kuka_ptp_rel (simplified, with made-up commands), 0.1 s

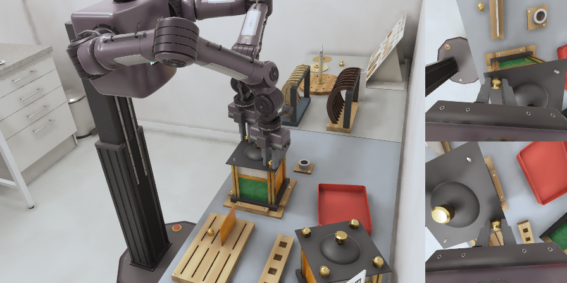R joints 104 10 -130 86 -54 16 -88, 507 -63 187, 0 0 -100, 96 -28 0, 21. L joints 91 24 -110 109 -71 -5 68, 388 59 186, 0 0 -100, 96 -28 0, 21. Torso joints 824. Base. Camera 805 -986 882, -40 75 -53, 91 40 -11

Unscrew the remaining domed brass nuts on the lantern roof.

R: PTP_REL {A1 0.06, A2 0.25, A3 0.09, A4 0.29, A5 0.12, A6 -0.24, A7 -12.80}
R: GRIP(0.0)
L: PTP_REL {A1 0.18, A2 0.07, A3 -0.12, A4 0.20, A5 0.10, A6 0.04, A7 12.95}
L: GRIP(0.0)
